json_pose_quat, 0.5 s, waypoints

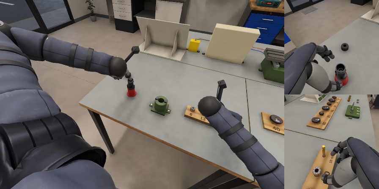R 603 -40 942, 52 10 -85, 19 -98 0, 34, tips 15 13 124, 15 80 125, 6 44 74, -10 40 66, -22 39 60. L 481 443 1017, 46 -9 -88, -19 -98 0, 60, tips 15 -10 124, 24 -84 126, 6 -84 125, -10 -40 66, -21 -39 60. Base. Camera 112 50 1452, 53 43 -73, 62 -78 0
{"right": {"position": [0.603, -0.040, 0.942], "rotation": [0.027, -0.957, -0.093, -0.274], "gripper": 0.034, "thumb": [0.015, 0.013, 0.124], "index": [0.015, 0.080, 0.125], "middle": [0.006, 0.044, 0.074], "ring": [-0.010, 0.040, 0.066], "little": [-0.022, 0.039, 0.060]}, "left": {"position": [0.481, 0.443, 1.017], "rotation": [0.022, 0.965, -0.095, 0.243], "gripper": 0.060, "thumb": [0.015, -0.010, 0.124], "index": [0.024, -0.084, 0.126], "middle": [0.006, -0.084, 0.125], "ring": [-0.010, -0.040, 0.066], "little": [-0.021, -0.039, 0.060]}, "base": [0.000, 0.000, 0.000]}

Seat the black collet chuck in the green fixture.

{"right": {"position": [0.603, -0.039, 0.943], "index": [0.015, 0.081, 0.125], "little": [-0.021, 0.039, 0.060]}, "left": {"position": [0.500, 0.453, 0.993], "gripper": 0.047, "thumb": [0.015, -0.017, 0.124], "index": [0.024, -0.078, 0.126], "middle": [0.007, -0.077, 0.125], "ring": [-0.010, -0.040, 0.067], "little": [-0.022, -0.039, 0.060]}}
